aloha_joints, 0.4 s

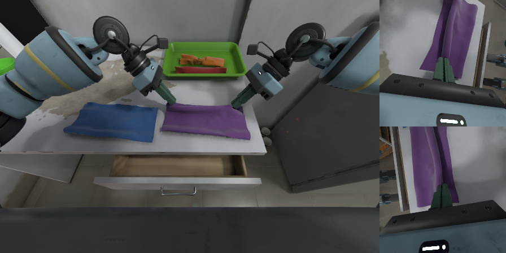R joints 124 47 -89 94 -59 72 -45, 537 -154 165, -17 57 -80, 98 0 -21, 2. L joints 112 33 -69 92 -74 79 -30, 540 58 179, -17 -57 -80, -98 0 21, 2. Torso joints 241. Base. Head 0 57. Camera 233 0 498, 54 0 -84, 0 -100 0
[1.959, 0.573, -1.210, 1.606, -1.295, 1.378, -0.525, 0.02, 2.165, 0.823, -1.551, 1.639, -1.031, 1.256, -0.780, 0.02, 0.241, 0.000, 0.000, 0.000, -0.002, 1.001]

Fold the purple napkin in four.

[1.959, 0.569, -1.211, 1.598, -1.297, 1.380, -0.530, 0.04, 2.166, 0.828, -1.552, 1.648, -1.037, 1.246, -0.771, 0.03, 0.241, 0.000, 0.000, 0.000, -0.004, 0.999]
